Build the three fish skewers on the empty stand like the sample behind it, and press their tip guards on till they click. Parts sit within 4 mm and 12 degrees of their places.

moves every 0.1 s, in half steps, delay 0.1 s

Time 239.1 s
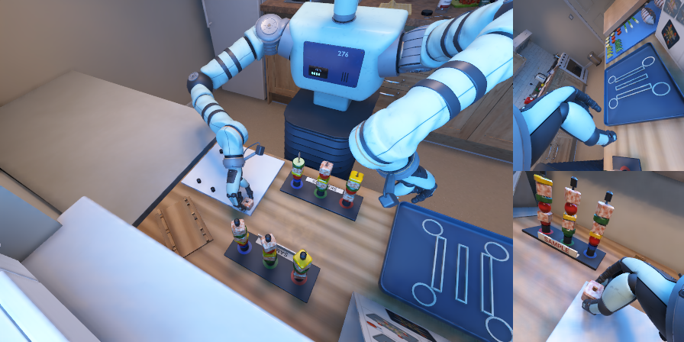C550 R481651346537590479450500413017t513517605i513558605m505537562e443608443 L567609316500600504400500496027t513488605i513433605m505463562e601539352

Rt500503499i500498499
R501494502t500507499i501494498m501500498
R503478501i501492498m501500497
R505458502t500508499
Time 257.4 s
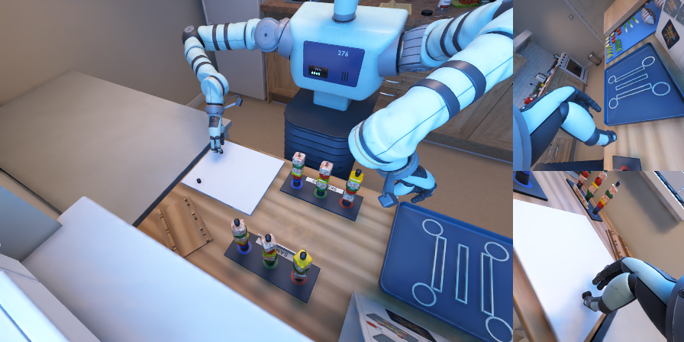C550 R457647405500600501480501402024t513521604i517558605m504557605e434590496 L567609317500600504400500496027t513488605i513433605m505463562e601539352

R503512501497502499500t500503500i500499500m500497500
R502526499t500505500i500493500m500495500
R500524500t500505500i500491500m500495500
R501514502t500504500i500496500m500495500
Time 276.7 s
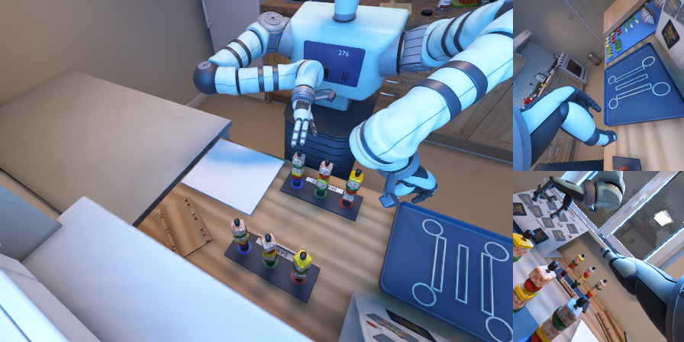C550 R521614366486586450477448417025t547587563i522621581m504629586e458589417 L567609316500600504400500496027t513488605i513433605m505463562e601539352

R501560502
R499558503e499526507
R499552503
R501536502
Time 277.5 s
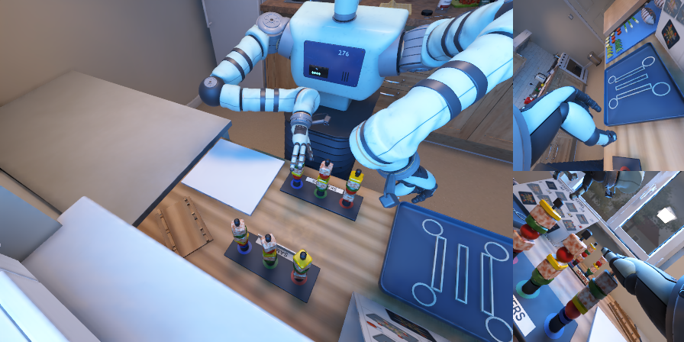C550 R521634365486586450477448418025t547587563i522621581m504629586e459601419 L567609316500600504400500496027t513488605i513433605m505463562e601539352

R499510503m500497503
R500514500m500497503
R499518498m500498501
R497522499m500501498
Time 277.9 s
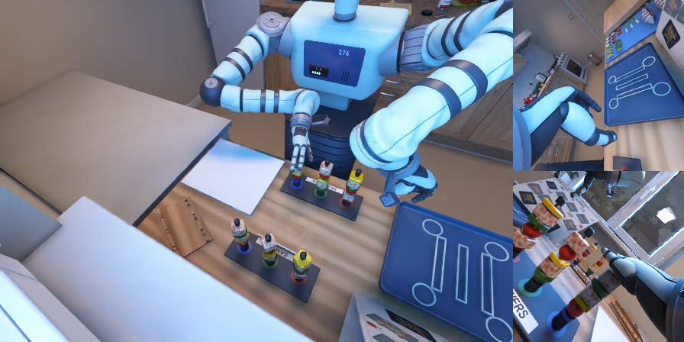C550 R521635365486585450477448418025t547587563i523621580m503627587e459601420 L567609317500600504400500496027t513488605i513433605m505463562e601539352

R497526499m501502497e499498498
Ri499498502m501500500e501498497
Ri498497503m502500500
Ri497497504
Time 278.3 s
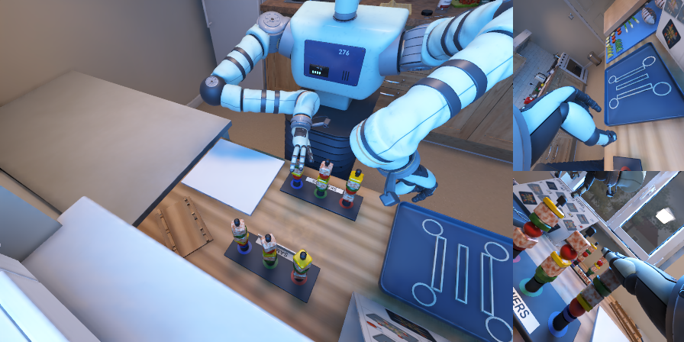C550 R521635365486585449477447418026t547587563i524622579m502630583e459601419 L567609317500600504400500496027t513488605i513433605m505463562e601539351

Ri497498503
Ri496498503m503499502
R498520501i496496504m503498503
R498508501i496496505m503498503
R498492501i496497504m503498503
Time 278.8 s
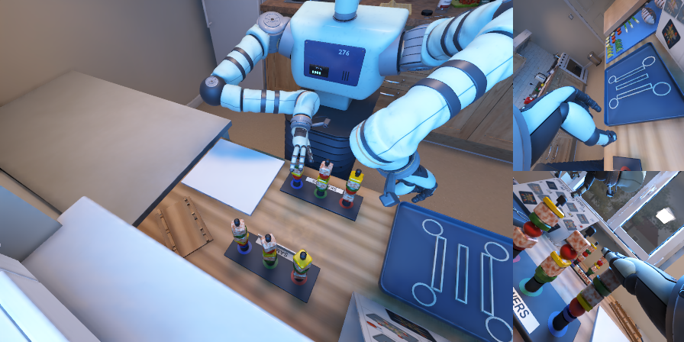C550 R521635365486585449477447418027t547587563i524621580m503632582e459601419 L567609317500600504400500496027t513488605i513433605m505463562e601539351

R498472501i497497504m502498503
R506452500i498498502m502497504e501474491
R535452485i501501499m499498502e527478471
R562466467i502503497m498500500e555490455
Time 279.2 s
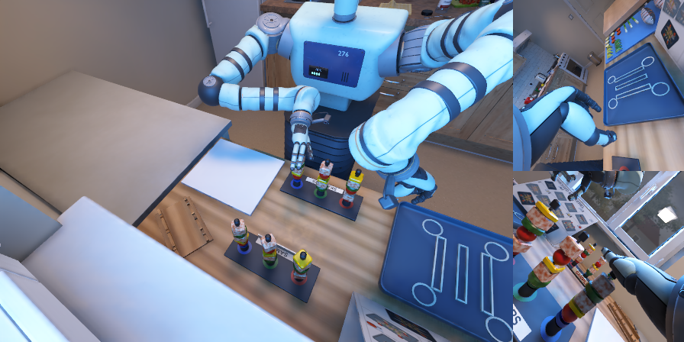C550 R521630365487586451477449417023t547587563i520618585m506629586e459598419 L567609316500600504400500496027t513488605i513433605m505463562e601539352

R572486459e565496453
R566502461
R544518475i501501498
R519532490
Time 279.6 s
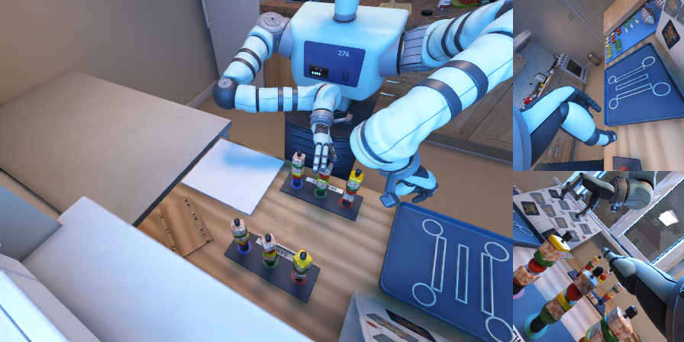C550 R536627356486586451477449417025t547587563i522621582m504629586e475599408 L567609316500600504400500496027t513488605i513433605m505463562e601539352

R504528500i501500499
R500516504500498500500
R499510503i500500501
R501510502
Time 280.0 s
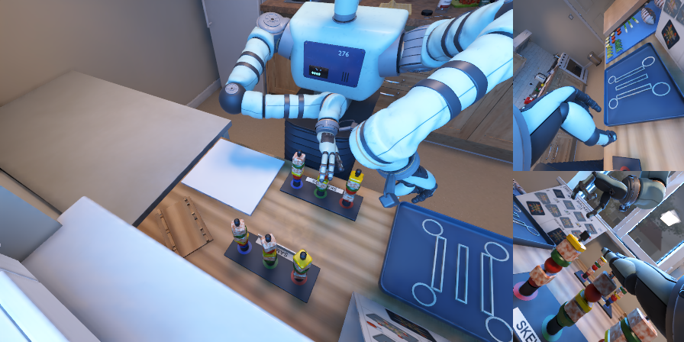C550 R538633355486586451478449417025t547587563i523621581m504629586e476601409 L567609316500600504400500496027t513488605i513433605m505463562e601539352

R501510502
R498510501i500500499
R498514501i500499501e500498500
R498518501e500498500
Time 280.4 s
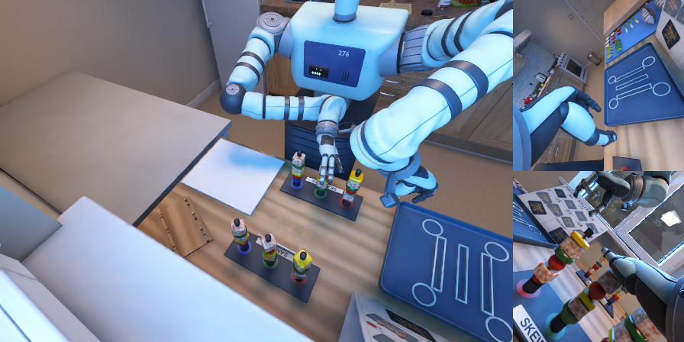C550 R538635354486586450478448417025t547587563i523621581m503629585e476601409 L567609317500600504400500496027t513488605i513433605m505463562e601539352

R498524501i499500499e500504500
R497526499
Ri499501498m501499501
R497526497502500499500
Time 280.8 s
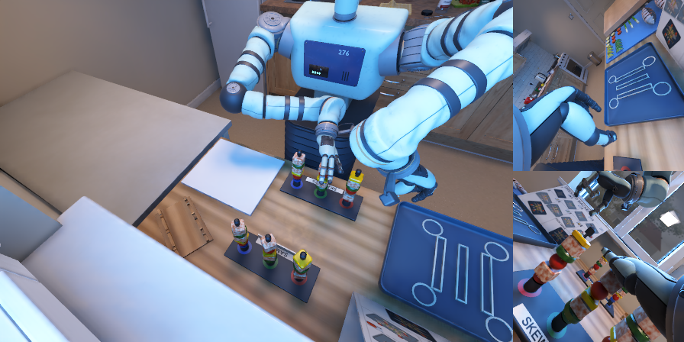C550 R538635355486585450478448418025t547587563i523620583m503630584e476601409 L567609317500600504400500496027t513488605i513433605m505463562e601539351

Ri499501497
Ri498501497m502498502
Ri498501497m502498503
R497528499i498501496
R497530499m502498503
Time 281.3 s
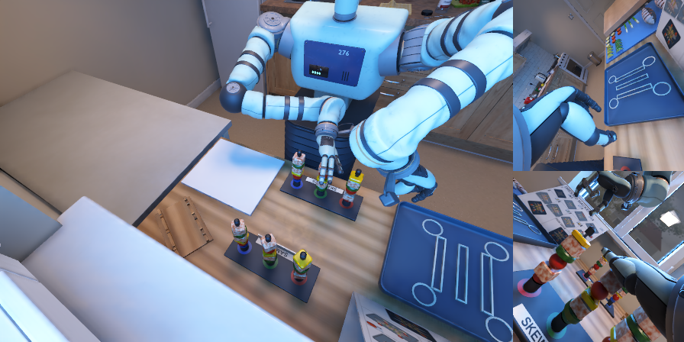C550 R538635354486585450478448418025t547587563i523620583m503630584e476601409 L567609317500600504400500496027t513488605i513433605m505463562e601540351

R497532499i498502495
Ri499502495m502498502
Ri498499500
Ri496497504m503498501
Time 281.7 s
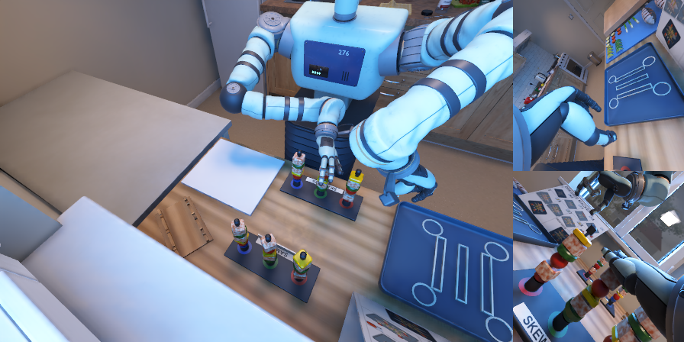C550 R538636354487585450477448418026t547587563i525623575m502629586e476602409 L567609317500600504400500496027t513488605i513433605m505463562e601540351

Ri495497505m504498502
Ri494497506m505497503
Rm506497504
Ri493497506
